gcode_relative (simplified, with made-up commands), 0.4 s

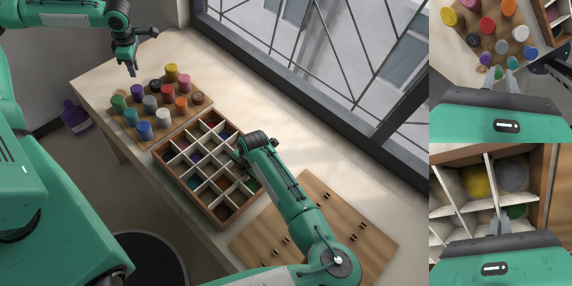R 578 -107 36, 0 0 -100, 0 -100 0, 5. L 504 378 228, 0 -1 -100, -71 -71 1, 25. Base. Camera 191 -337 935, 38 38 -85, 73 -68 2

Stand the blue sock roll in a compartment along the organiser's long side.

T1 G91 G1 X0.0 Y-0.5 Z16.5 A0.0 B0.0 C0.0 S24.5
T2 G91 G1 X-26.2 Y-39.9 Z-34.0 A0.2 B-0.3 C0.0 S57.8
